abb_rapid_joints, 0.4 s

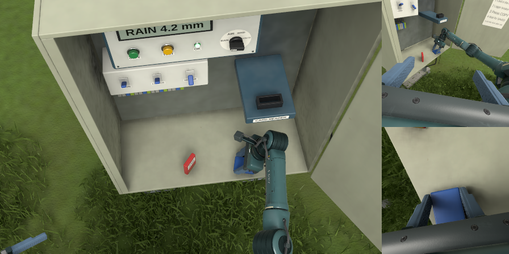R joints 75 31 -42 29 -104 93 -82, 637 -348 21, 12 44 -89, 96 -27 0, 53. L joints 81 57 -12 132 -69 75 24, 295 131 412, 46 -83 -31, -88 -48 -3, 110. Torso joints 144. Camera 77 -179 1343, 48 -2 -88, -11 -99 -4
T_ROB_R: MoveAbsJ [74.8,30.6,-42.3,29.0,-104.3,92.6,-81.7], vmax, fine, tool0;
T_ROB_R: g_MoveTo 52.7;
T_ROB_L: MoveAbsJ [81.3,57.2,-12.0,132.2,-69.1,75.4,24.3], vmax, fine, tool0;
T_ROB_L: g_MoveTo 110.0;
Set_torso [143.6];

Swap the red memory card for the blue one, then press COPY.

T_ROB_R: MoveAbsJ [65.3,39.0,-34.7,57.6,-102.4,92.2,-62.2], vmax, fine, tool0;
T_ROB_R: g_MoveTo 39.6;
T_ROB_L: MoveAbsJ [81.5,57.1,-12.1,132.1,-69.1,75.5,24.4], vmax, fine, tool0;
